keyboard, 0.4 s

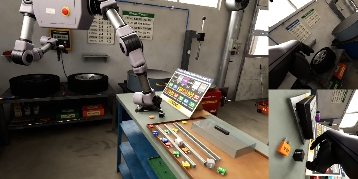R 199 449 1053, 78 61 11, 1 -19 98, 21, tips 15 21 124, 23 72 126, 5 44 74, -11 40 66, -27 38 60. L -624 198 1538, 0 88 48, -24 46 -85, 96, tips 15 12 123, 26 -105 124, 5 -106 125, -16 -106 122, -40 -102 103. Base. Camera 508, 2 29 96, 100 -5 0

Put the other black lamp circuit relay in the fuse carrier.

R> f25 s1 q2
